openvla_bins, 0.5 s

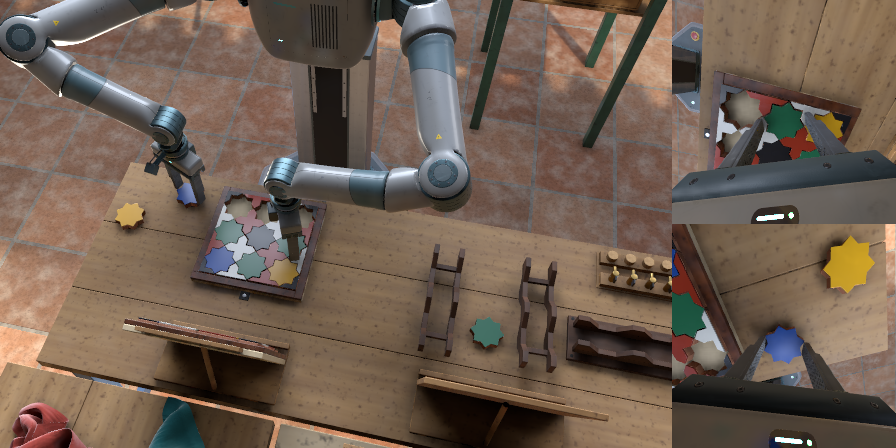R -381 -86 1709, 1 53 85, -80 -51 32, 69. L -108 41 1609, 1 53 85, 18 83 -52, 77. Base. Camera 1429, -1 -53 -85

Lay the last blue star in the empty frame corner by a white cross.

136 113 99 128 128 128 117 144 115 92 128 134 137 153 128 128 128
